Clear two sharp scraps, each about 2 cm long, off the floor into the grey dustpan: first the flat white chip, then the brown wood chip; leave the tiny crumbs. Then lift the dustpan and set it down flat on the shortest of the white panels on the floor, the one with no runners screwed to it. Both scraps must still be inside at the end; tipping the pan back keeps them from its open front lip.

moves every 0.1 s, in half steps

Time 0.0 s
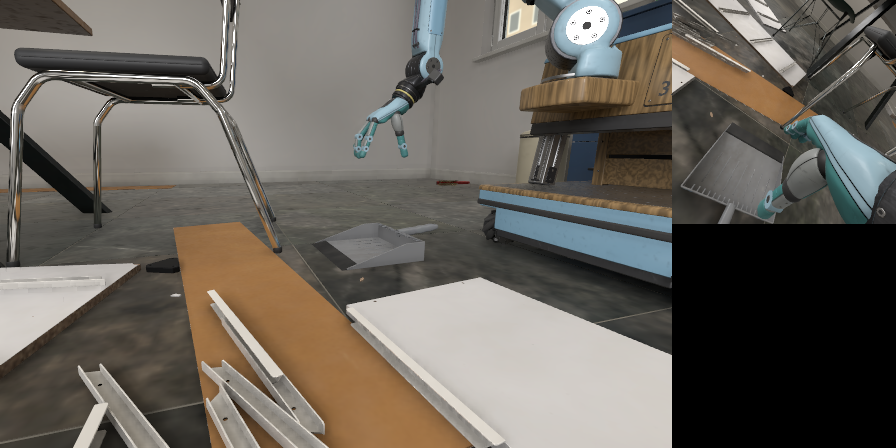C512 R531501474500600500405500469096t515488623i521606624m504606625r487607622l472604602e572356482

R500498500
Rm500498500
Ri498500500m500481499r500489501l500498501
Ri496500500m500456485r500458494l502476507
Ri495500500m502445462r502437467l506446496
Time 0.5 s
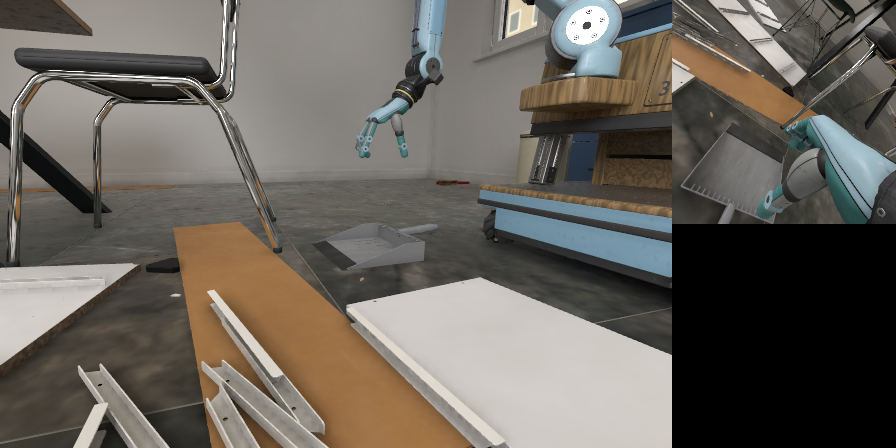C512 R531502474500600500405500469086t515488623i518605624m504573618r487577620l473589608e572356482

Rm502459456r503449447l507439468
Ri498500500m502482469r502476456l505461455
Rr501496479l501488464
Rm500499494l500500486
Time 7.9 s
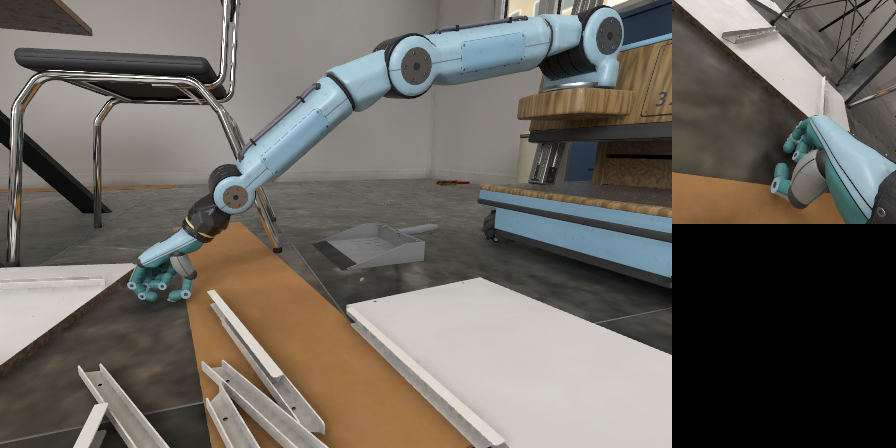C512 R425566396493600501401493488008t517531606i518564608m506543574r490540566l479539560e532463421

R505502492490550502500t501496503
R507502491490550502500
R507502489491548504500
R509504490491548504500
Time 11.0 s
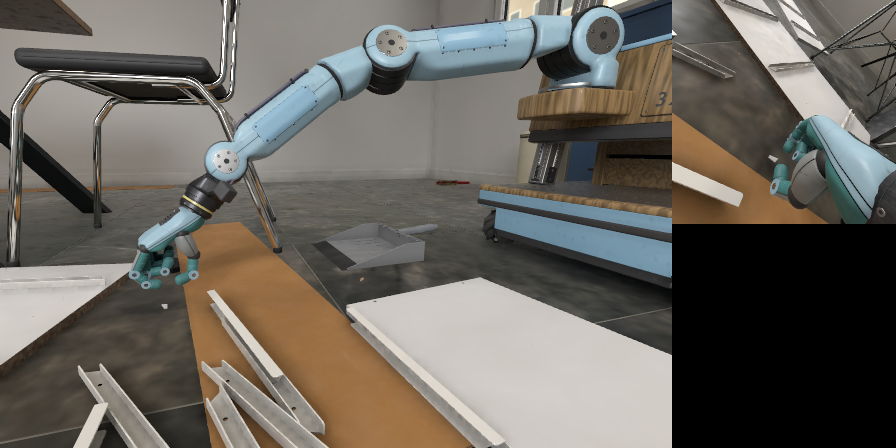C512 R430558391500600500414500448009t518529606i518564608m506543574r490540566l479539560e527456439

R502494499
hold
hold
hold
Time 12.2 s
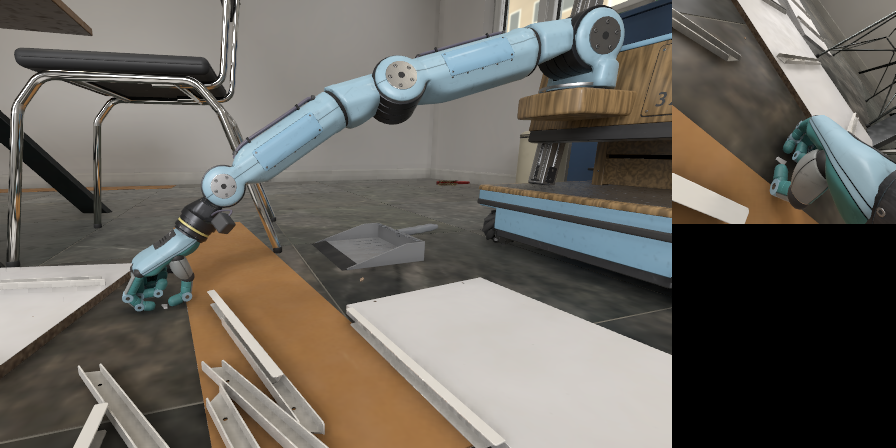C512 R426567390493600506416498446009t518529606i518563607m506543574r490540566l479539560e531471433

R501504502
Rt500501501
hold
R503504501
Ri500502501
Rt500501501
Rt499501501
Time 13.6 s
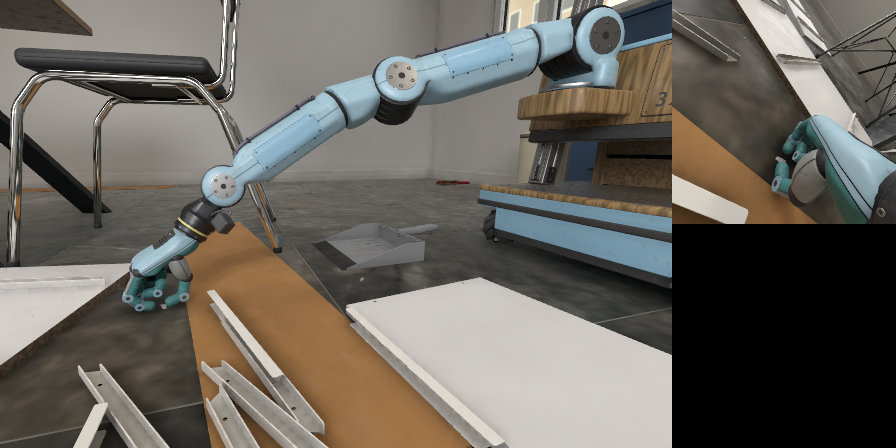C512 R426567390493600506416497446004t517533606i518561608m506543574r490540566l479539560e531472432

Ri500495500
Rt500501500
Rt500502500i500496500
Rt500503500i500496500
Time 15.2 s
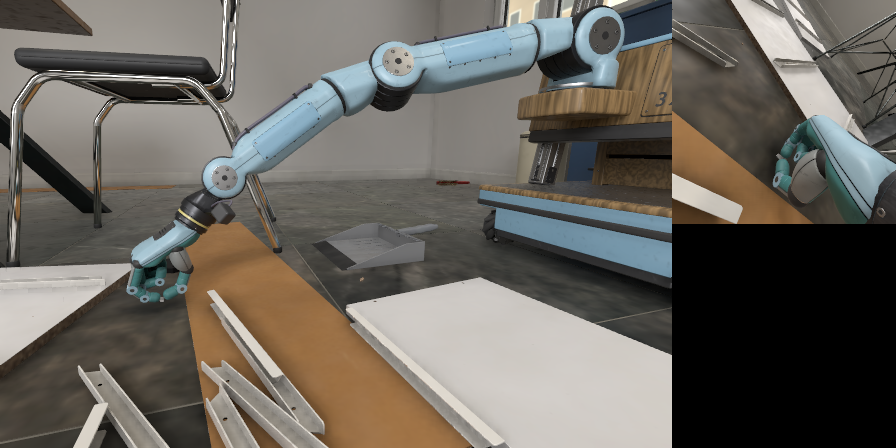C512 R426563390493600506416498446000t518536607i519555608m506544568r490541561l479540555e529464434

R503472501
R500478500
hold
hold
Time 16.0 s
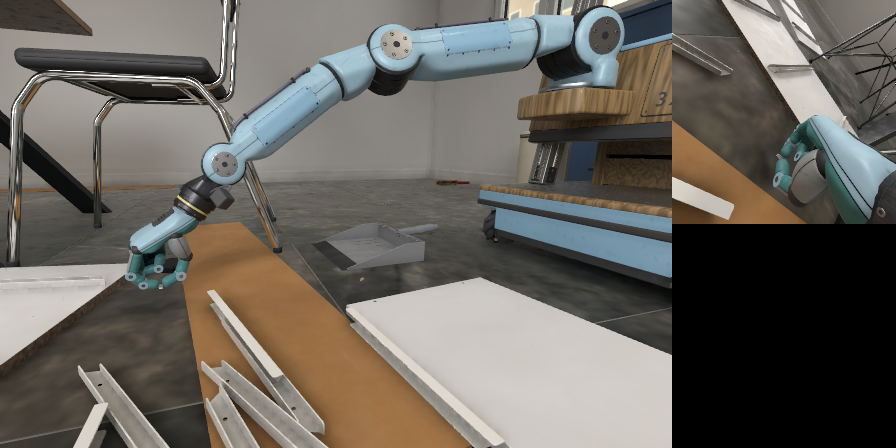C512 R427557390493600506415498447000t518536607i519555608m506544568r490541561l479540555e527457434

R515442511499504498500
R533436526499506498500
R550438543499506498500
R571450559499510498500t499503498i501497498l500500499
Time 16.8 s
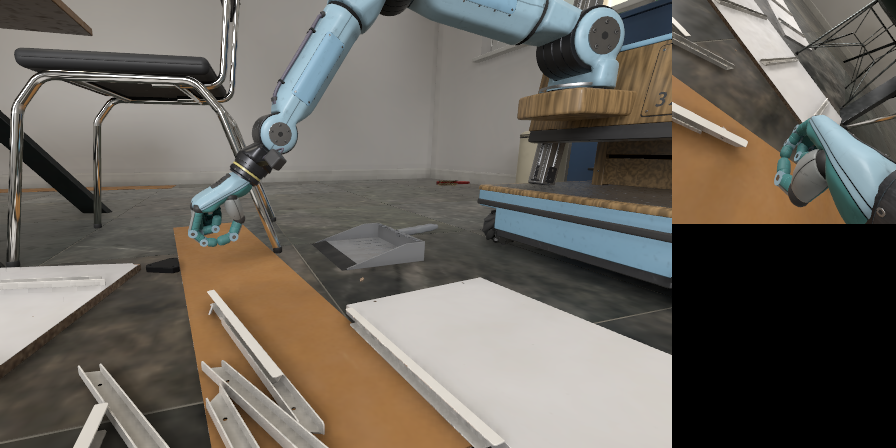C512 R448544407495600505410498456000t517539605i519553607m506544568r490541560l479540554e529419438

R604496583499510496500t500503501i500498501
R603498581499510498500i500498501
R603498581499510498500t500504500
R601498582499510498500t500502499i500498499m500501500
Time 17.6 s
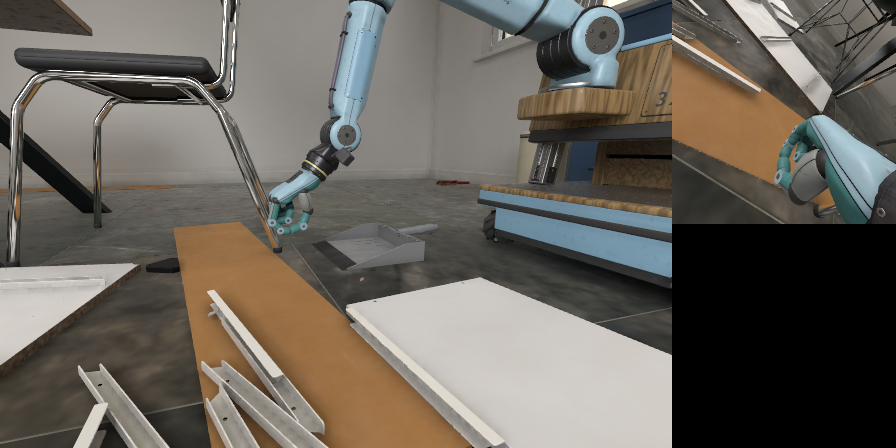C512 R477544430497600504407499464000t518540606i520552608m506543571r491540563l479539557e534403446

Rr499501498l500501498
R500498500m500500498
hold
R491496488t500501499i500500499
R477494472500498500500t500496500i499506500m500500503r500500502l500500502
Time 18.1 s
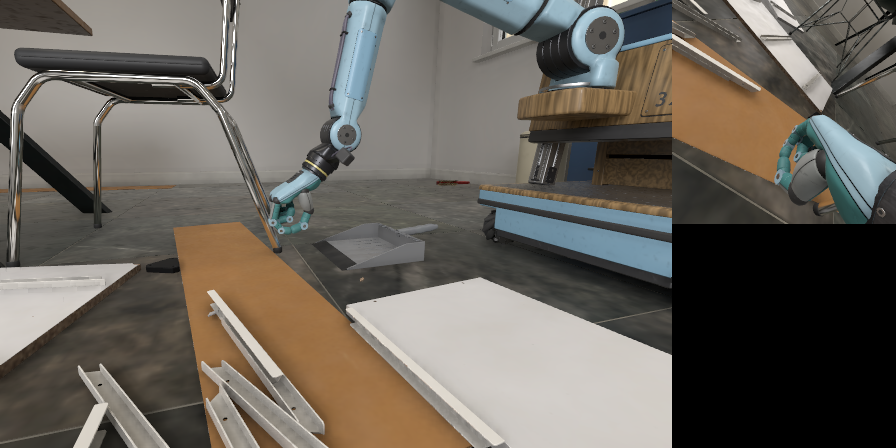C512 R477544430497600504407499464000t518540606i520552608m506543569r490541561l479540555e534402446

R456490450498494501500t500491501i499511500m500500505r500501503l501498503
R440488431497492499500t500490502i498511500m500500505
R425486413497490499500r500500502l500499502
R416484401497490499500t500497500
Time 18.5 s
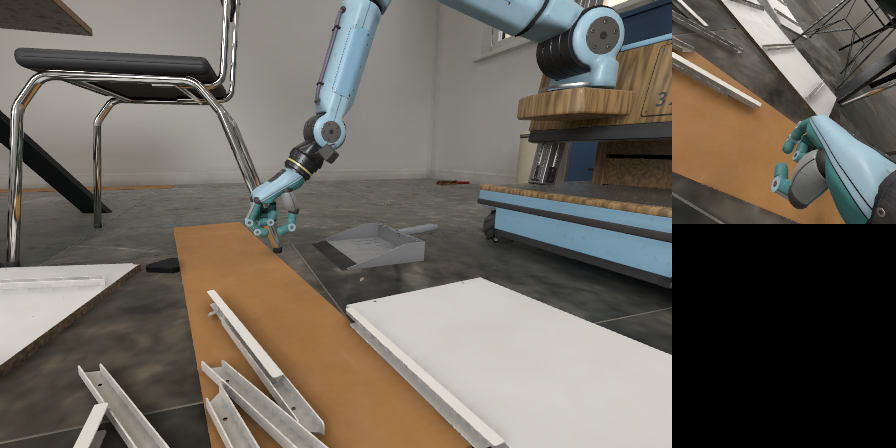C512 R468543419498600503408499461007t517531607i518563607m506543574r490542564l479538558e533405443

R409482395497490499500r500499501
R407482396497490499500r500499501l500501501
R413482400497490499500
R421484408497490499500
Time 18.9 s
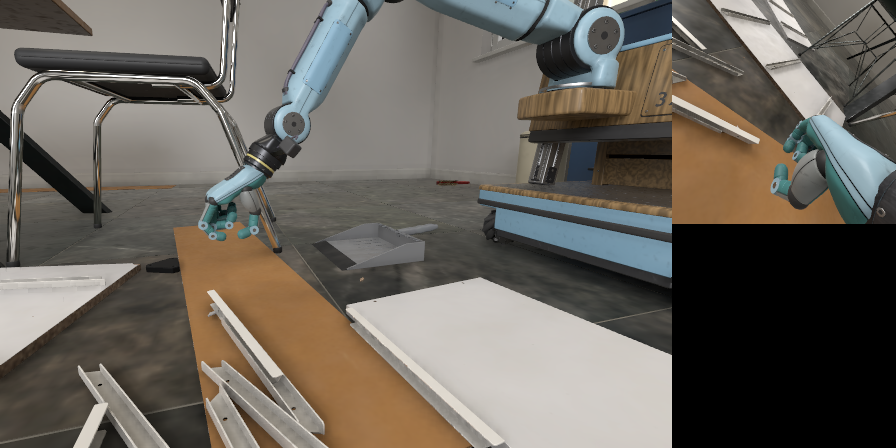C512 R452540402499600502411500455009t518530607i518564607m506543574r490540566l478539560e531414439

R429486420497492499500
R440488431497494499500
R452490446498494501500
R463492458498496501500
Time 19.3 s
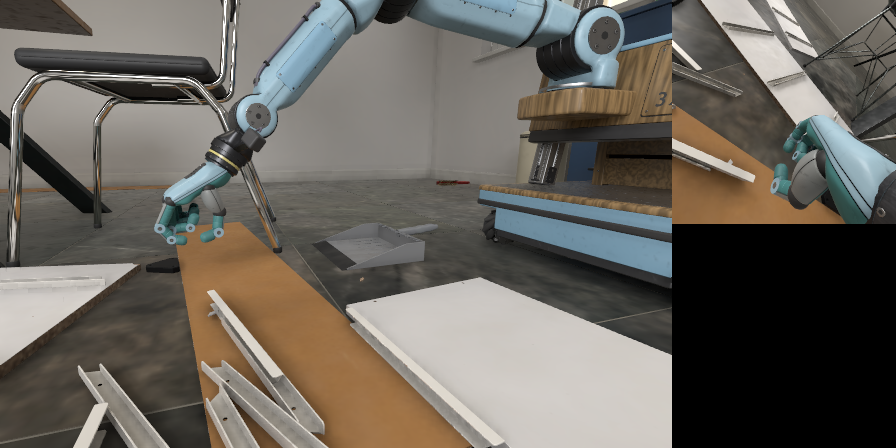C512 R442539390500600501413501451009t517530607i518564607m506543574r490540566l478539560e528424437

R475494473
hold
hold
hold
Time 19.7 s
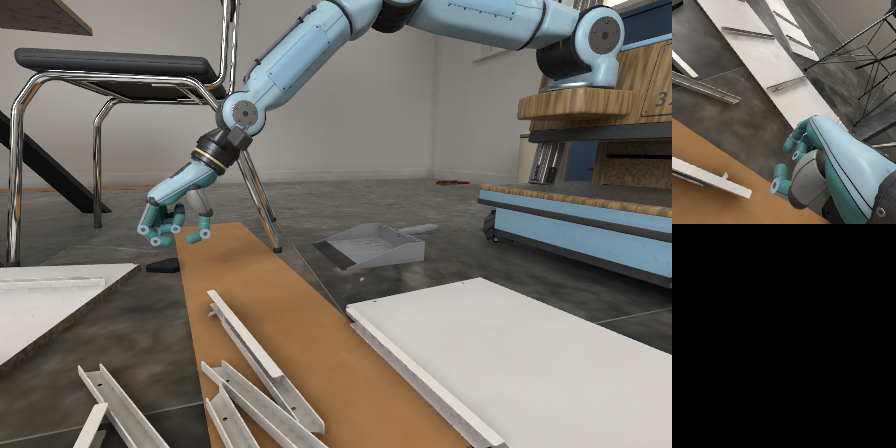C512 R438538386500600500413500451009t517530607i518564607m506543574r490540566l478539560e528427436

hold
R508504499501490497500t500497500i500502501
R516510498502480495500t499494500i499506500
R523516498504472492500t499491500i499509500
R525518499505470492500t498491501i498510500
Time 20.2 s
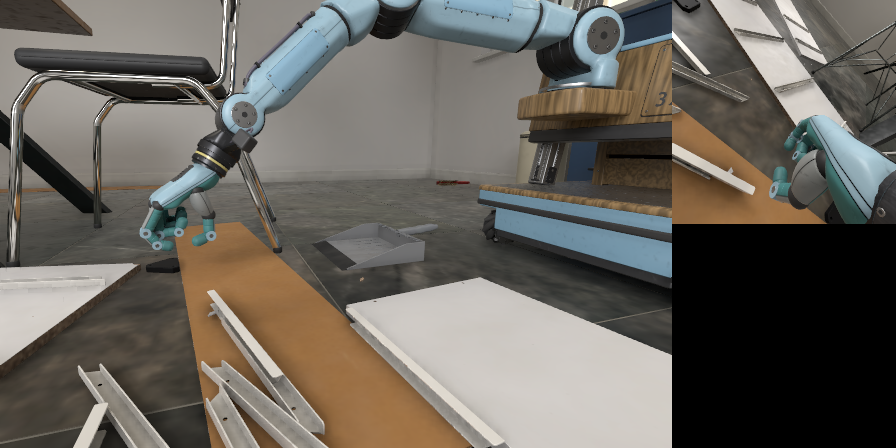C512 R441540386502600502418503443017t517524607i517570608m506543574r490540566l478539560e527430440

R525518499506468493500t498491502i498511503
R525518499506468493500t499492503
R525520499508468493500
R525520497508468493500t500497501i500501500
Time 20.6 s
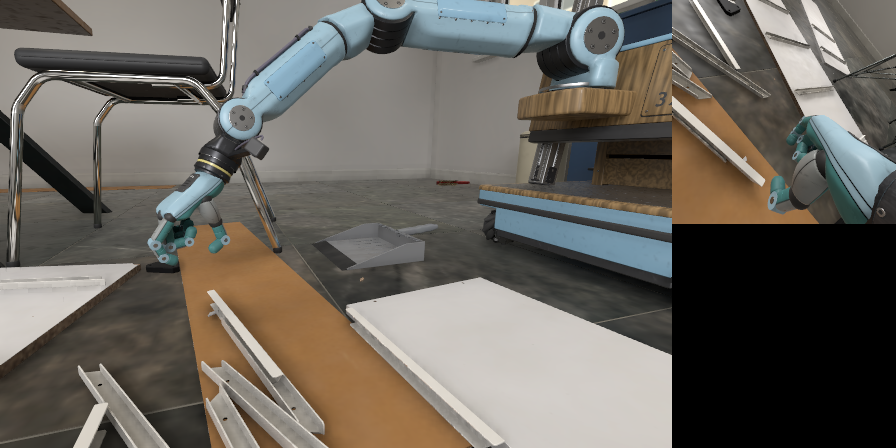C512 R445544386506600506430509429032t515514609i515580611m506543574r490540566l478539560e526435445

R525520497508468493500
R526520496508468493500
R525518499506472493500
R521514499507476495500
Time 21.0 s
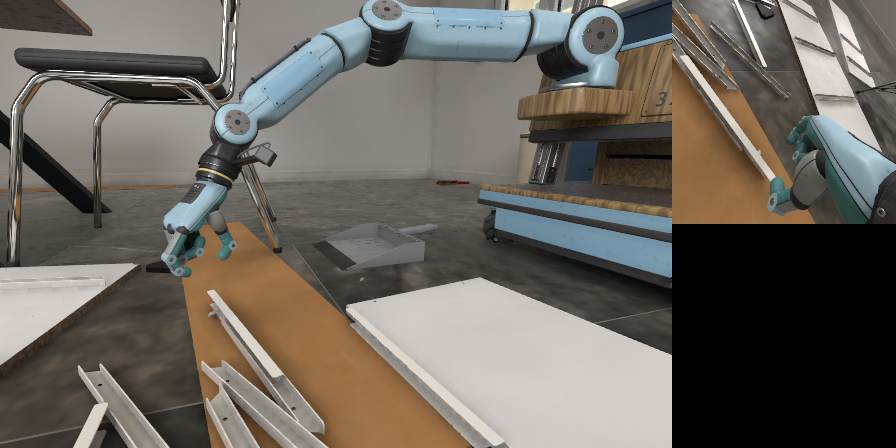C512 R449547386508599512445515418033t515513610i515580610m506543574r490540566l478539560e525441447

R513508501
R508502499502492499500
hold
hold
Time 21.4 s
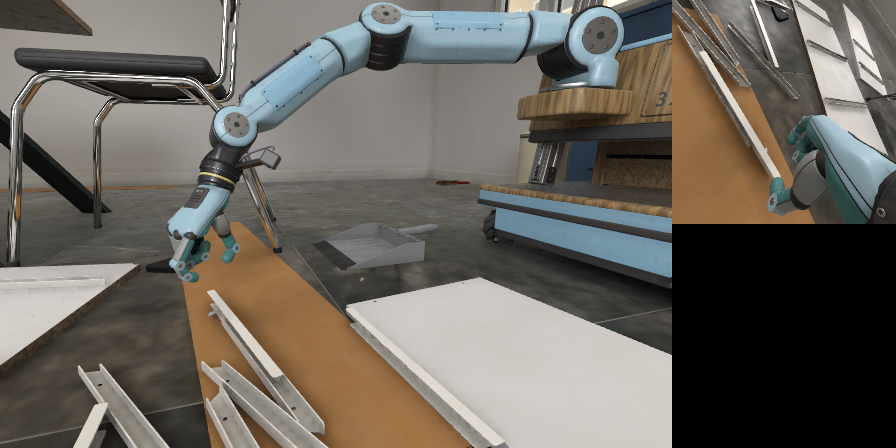C512 R451549386509599515450517415033t515513610i515580610m506543574r490540566l478539560e525442447

R500498500
hold
R502508499
R506524500
R510542503
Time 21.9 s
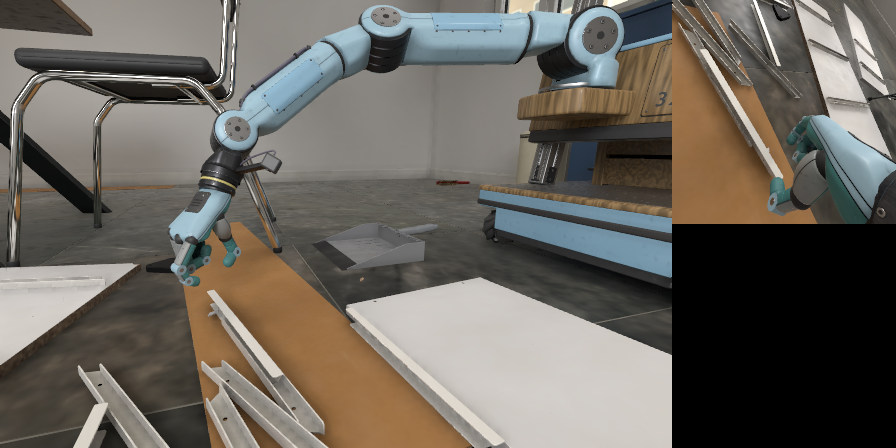C512 R451551386509599515450517415033t515513610i515580610m506543574r490540566l478539560e525444447

R513554506
R515556507
R518550508
R517540511
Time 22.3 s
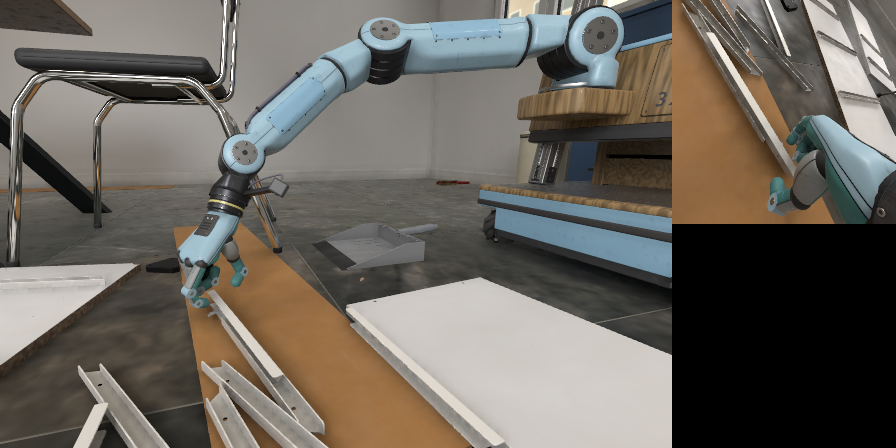C512 R454561387509599515450517415033t515513610i515580610m506543574r490540566l478539560e525449447

R514528510
R509516507
R505508502
hold
Ri500500501
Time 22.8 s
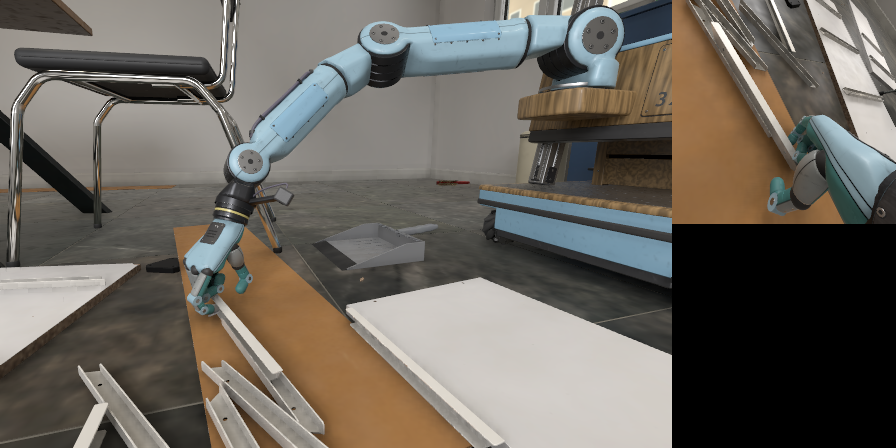C512 R455563388508599514450516415033t515513610i515580609m506543574r490540566l478539560e525451448

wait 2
R500502500
R497502497502502499500i500500502
R493502494502510499500
R493502492502520499500
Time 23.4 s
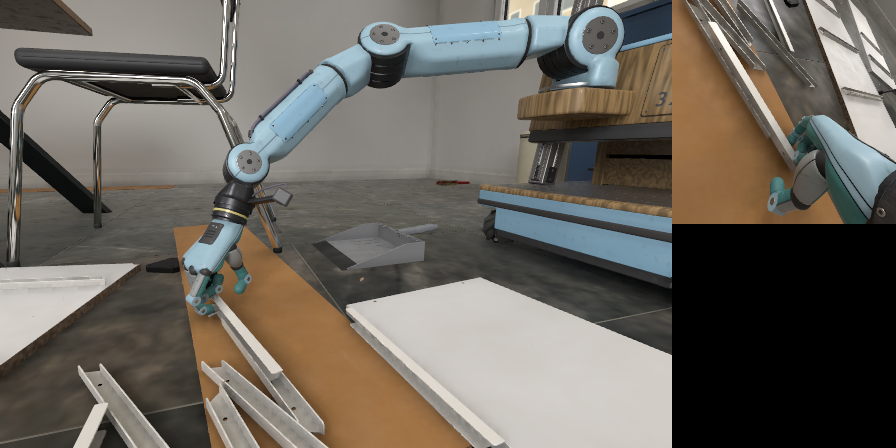C512 R455563387508599514449516416032t515513610i516579610m506543574r490540566l478539560e525451447

R491502493502530499500i499502502
R490500497502536499500i499503501
R492500501502540499500
R492498507500540500500
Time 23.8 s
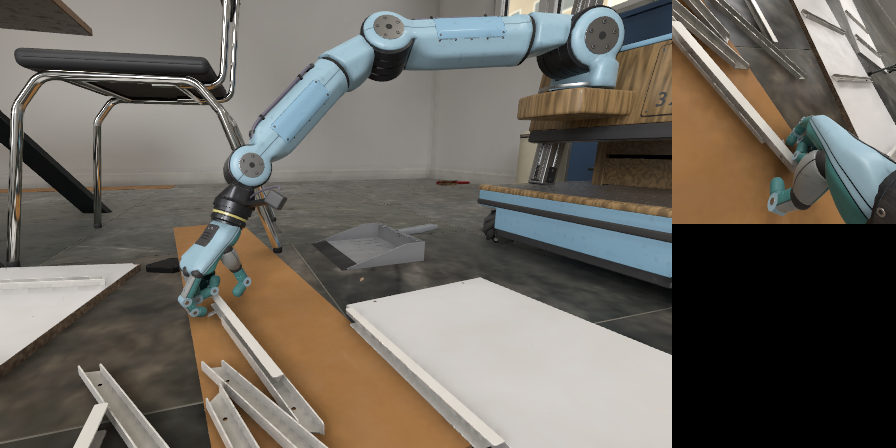C512 R453564387512598513434517427033t515513610i515580611m506543574r490540566l478539560e526448442

R495498510500542500500
R496498512500542500500i500502500
R496498512500542500500
R496498512502540499500
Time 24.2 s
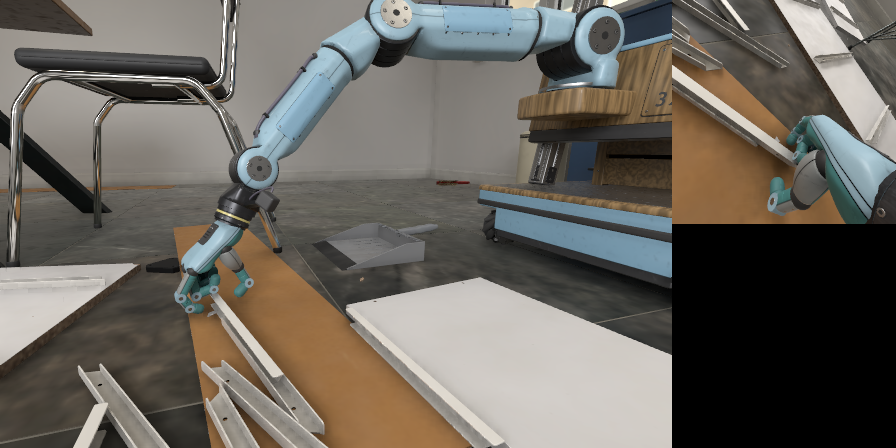C512 R453564388515599509418517445034t515513610i515581611m506543574r490540566l478539560e527443434

R494498513502542499500
R494498513503542501500
R494498513501542502500
R493498511501540502500
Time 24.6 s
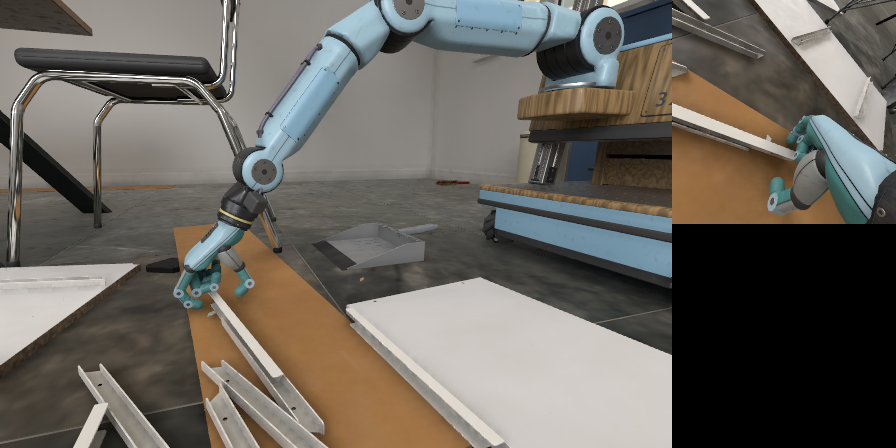C512 R452564390516599506407517466034t515513610i515581610m506543574r490540566l478539560e529439424

R492496512500542500500
R491496510502542499500i499500500
R493496511502542499500
R493498509502540499500
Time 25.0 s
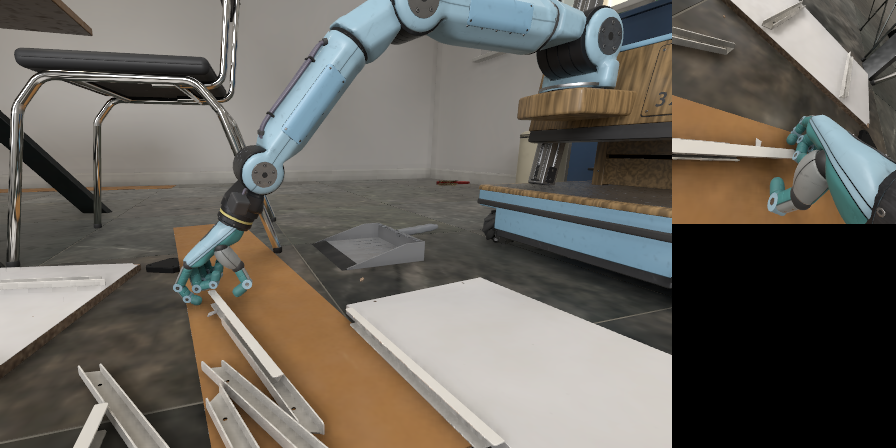C512 R451564392518598502402518490034t515513610i515581610m506543574r490540566l478539560e532440415

R493498511500540500500
R492498512500540500500
R492496512501542502500
R491496510501540502500
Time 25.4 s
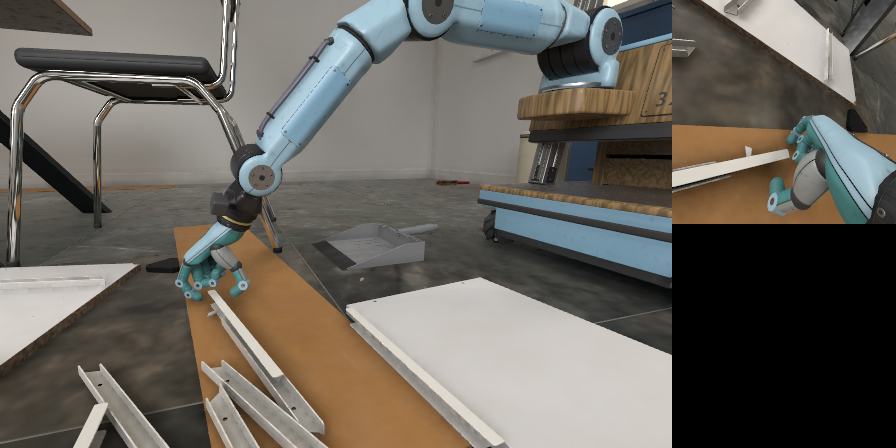C512 R449564394517598497402518513034t515513610i515581610m506543574r490540566l478539560e536442407

R492496507501534502500
R494496507500526500500
R497496503502516499500
R499494503
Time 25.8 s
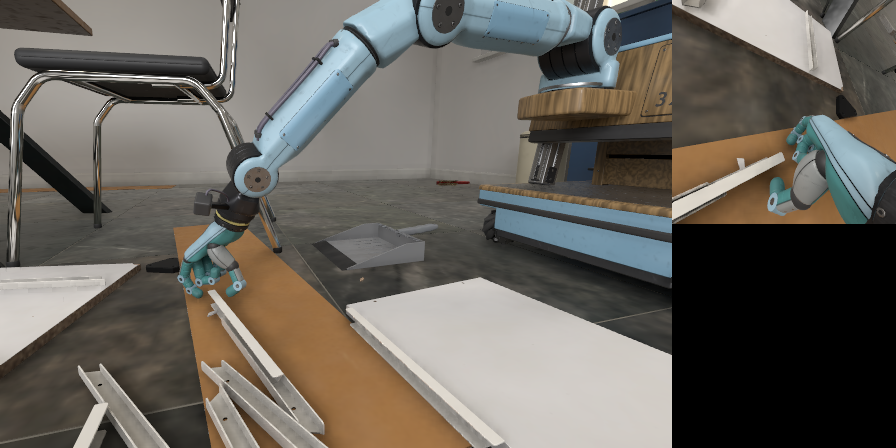C512 R448564395516598495406517529034t515513610i515581610m506543574r490540566l478539560e538445403

R500490500i500499500
R499482503500502500500
R500474500
R500468500
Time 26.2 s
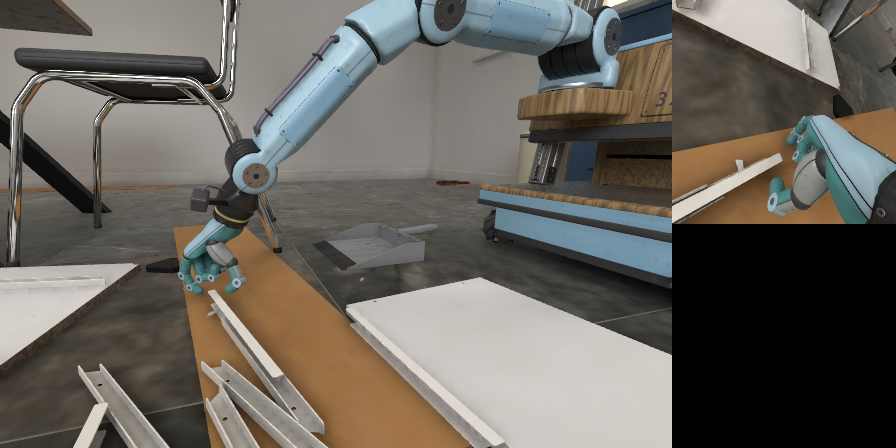C512 R448562395517598495407517531033t515513610i515580611m506543574r490540566l478539560e538444403

R500464500
R500468500
R501478502
R500486500
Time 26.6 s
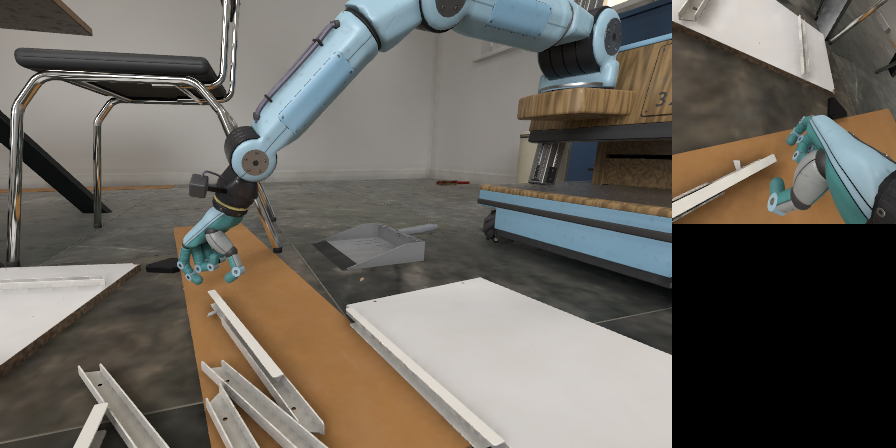C512 R448557395517598495407517531033t515513610i515580611m506543574r490540566l478539560e538439402

hold
hold
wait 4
R499498503
hold
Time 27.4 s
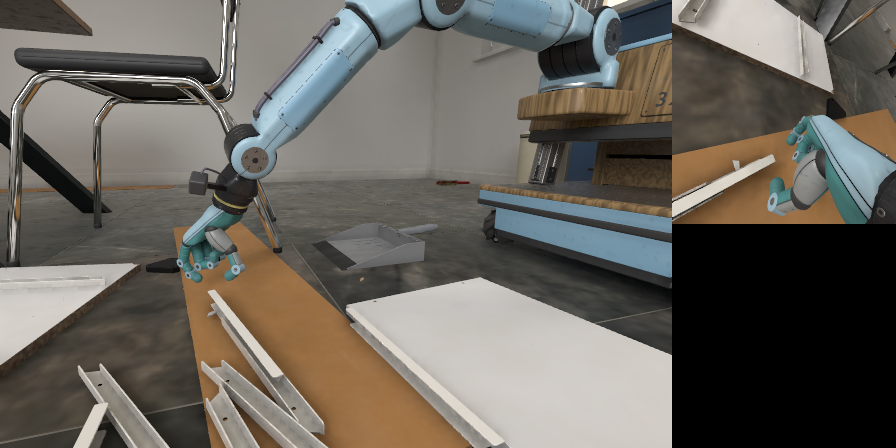C512 R448556395517598495407517531033t515513610i515580611m506543574r490540566l478539560e538439402

hold
R500496500
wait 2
R504496494501486502500
R507498489501470502500
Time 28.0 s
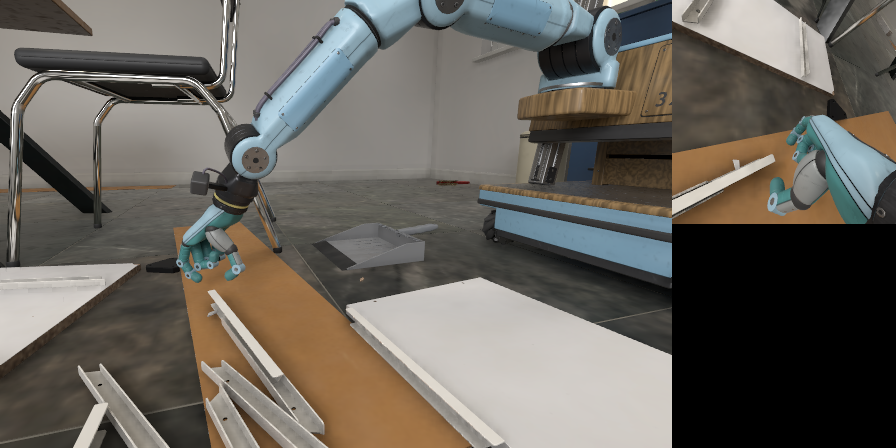C512 R448556395516599496405517527033t515513610i515580611m506543574r490540566l478539560e538438403

R509498484499452503500
R509498479499442503500
R511496477500436504500
R514498474500434504500
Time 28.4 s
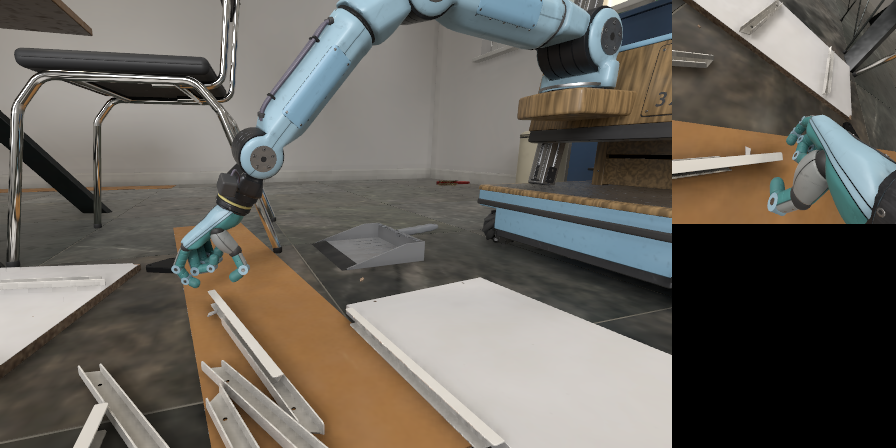C512 R450557392516599501401516495033t515513610i515580611m506543574r490540566l478539560e535434410

R514496474498432505500
R512496476498432505500
R512496476497432503500
R512496476497432503500
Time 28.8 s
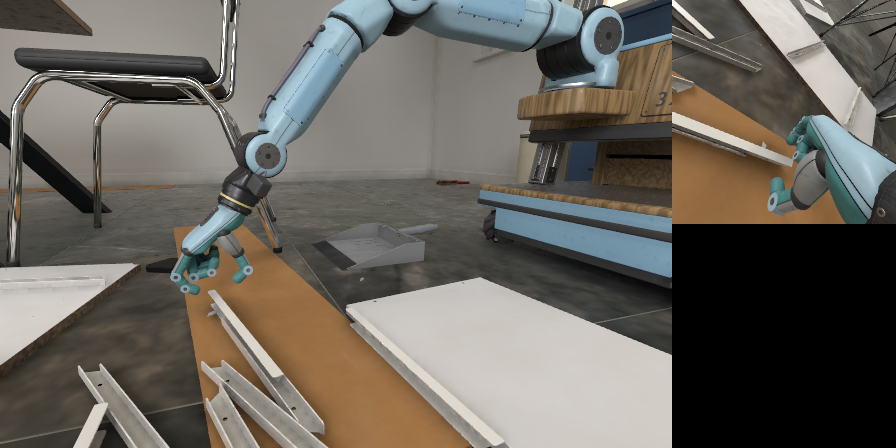C512 R452557388512599506411514457033t515513610i515580611m506543574r490540566l478539560e530433424

R511498479497432503500
R511500483495434504500
R513506489495446504500
R517514494496458501500
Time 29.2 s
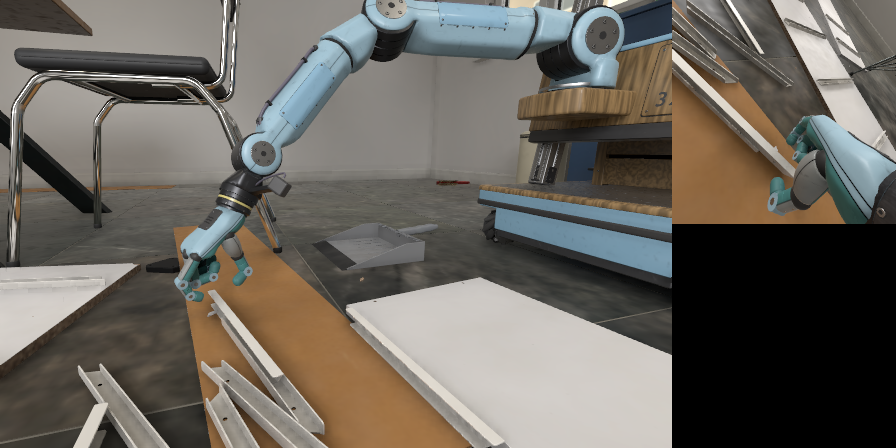C512 R454558385507599508431511428033t515513610i515580611m506543574r490540566l478539560e526439442

R519524499
R517530504
R515530507
R513522506
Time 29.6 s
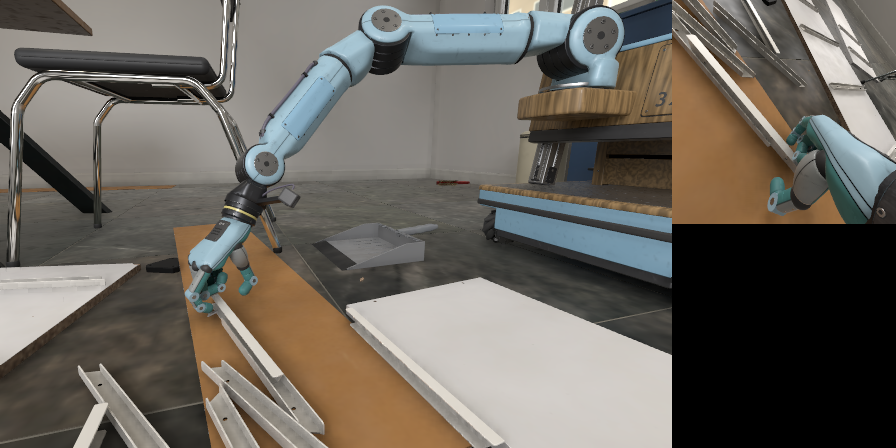C512 R457563385507599508437511423033t515513610i515580611m506543574r490540566l478539560e525444447

R508512505
hold
hold
R500500500500498500500i500501500
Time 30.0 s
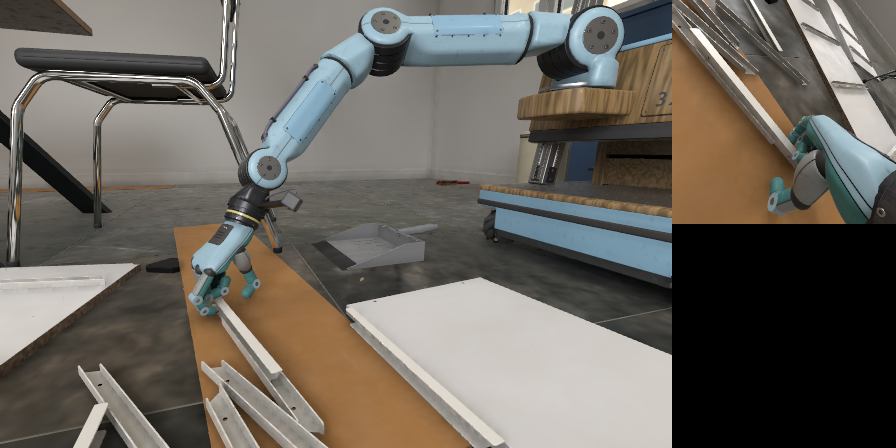C512 R457564386507599508437510423033t515513610i515580610m506543574r490540566l478539560e525445447

hold
hold
hold
hold
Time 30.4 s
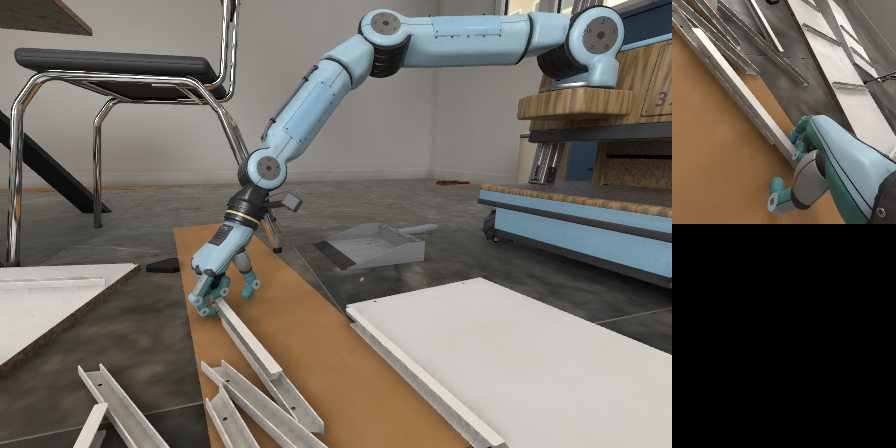C512 R457564386507599508437510423033t515513610i515580610m506543574r490540566l478539560e525446447

hold
R499498503
R498498505
R495498508i500501501
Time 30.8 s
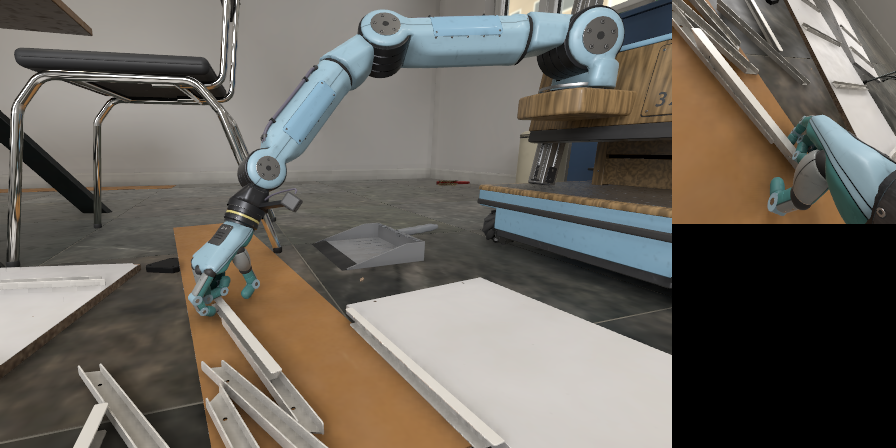C512 R457564386507599508437510423033t515513610i515581610m506543574r490540566l478539560e525446448

R491498510
R489496511i500499500
R486496509i500499500
R486498509
